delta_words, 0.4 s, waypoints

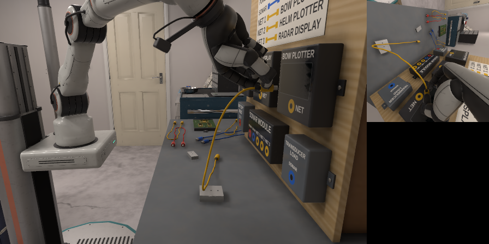R 185 49 506, 79 57 -23, 6 31 95, 1, tips 24 49 155, 26 80 157, 9 64 89, -14 60 80, -31 59 73. Base. Camera 1175, 0 23 97, 100 1 0

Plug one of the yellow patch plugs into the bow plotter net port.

R down 1 close 1t502520489i503482489m500499500r500500500l501500500 B500500500
